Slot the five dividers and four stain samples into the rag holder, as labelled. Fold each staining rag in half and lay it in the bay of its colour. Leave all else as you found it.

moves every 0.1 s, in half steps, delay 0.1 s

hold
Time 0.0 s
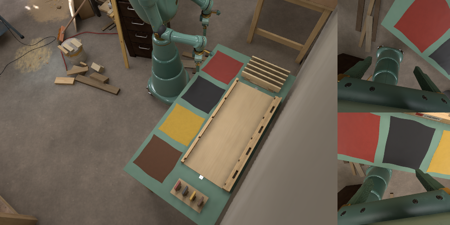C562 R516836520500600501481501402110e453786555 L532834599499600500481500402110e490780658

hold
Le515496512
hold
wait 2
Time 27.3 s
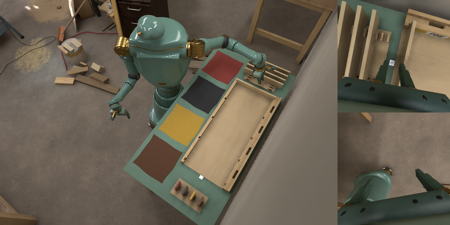C562 R361919464501600500401501513110e392869529 L628872502525595482442500418029e562829561

L547510565494500492500
L535520550
L524526534
L512518515
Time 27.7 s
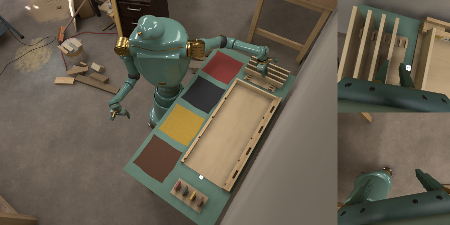C562 R361919464501600500401501513110e392869529 L638875516530593478442499419029e559831563

L502508505
hold
hold
L501506498
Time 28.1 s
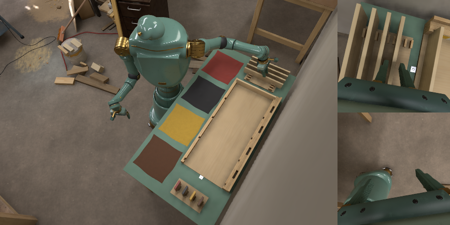C562 R361919464501600500401501513110e392869529 L639876518530593478442499419029e558832563

L501516498
L500528500
L500536500
L500540500
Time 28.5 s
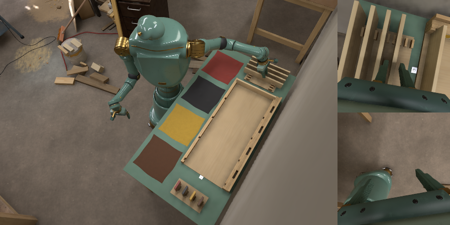C562 R361919464501600500401500513110e392869529 L639881517530593478442499418029e558834561

L500538500
L499530502e491520489
L499520502
L498512499
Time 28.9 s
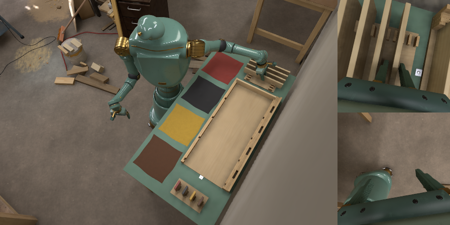C562 R361919464501600500401500513110e392869529 L639888517530593478442499419029e556838559

hold
hold
L500498500500500500492
hold
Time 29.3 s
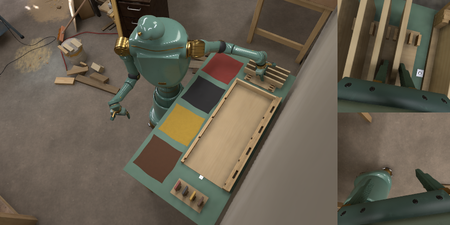C562 R361919464500600500401500513110e392869529 L639889517530593478442500419029e556838559

hold
hold
L499498502500500500480
hold
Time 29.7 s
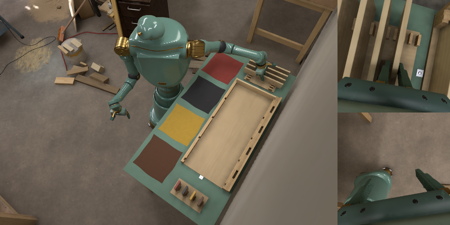C562 R361919464500600500401500513110e392869529 L639889517530593478442500419012e556838559

L500500500
hold
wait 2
L500486500
L500470500
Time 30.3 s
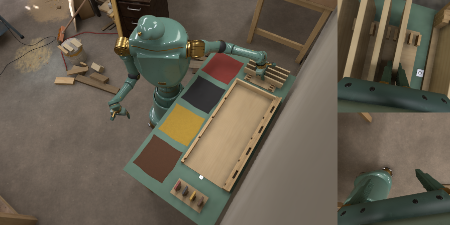C562 R361919464500600500401500513110e392869529 L639888517530593478442500418012e556838559

L500452500
L495440496
L486432480
L475436464500500500500
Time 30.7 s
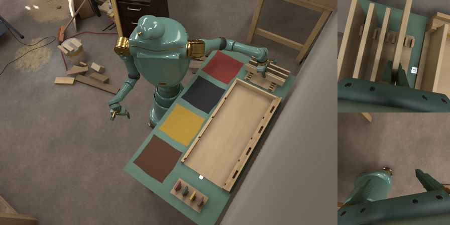C562 R361919464500600500401500513110e392869529 L638878517530593478442500418012e558834561

L468458453
L465484450
L459496441e501510490
L455498436
